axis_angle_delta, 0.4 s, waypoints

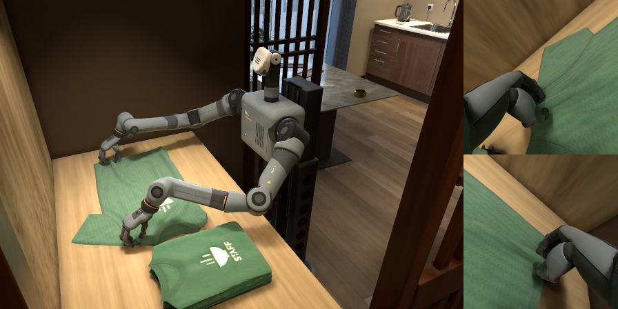R 702 -427 16, 1 0 -100, 100 -2 1, 21, tips 18 32 121, 25 68 123, 6 71 123, -15 70 121. L 720 172 16, 0 -1 -100, -100 2 0, 21, tips 18 -32 121, 25 -68 123, 6 -71 123, -15 -70 121. Base. Camera 839 1205 935, -38 -77 -50, -89 45 -1

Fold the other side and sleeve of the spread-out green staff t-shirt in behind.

right position: -0.1 0.0 -0.2; rotation: 0.01 0.98 -0.21 0.1; gripper: 2.3; thumb: 0.0 -0.4 0.2; index: 0.0 -0.1 0.1; middle: 0.0 -0.2 0.0; ring: 0.0 -0.5 0.0
left position: -0.2 0.0 -0.2; rotation: 0.24 0.97 0.08 0.2; gripper: 2.2; thumb: -0.1 0.3 0.1; index: 0.0 0.2 0.1; middle: 0.0 0.2 0.0; ring: 0.0 0.5 0.0
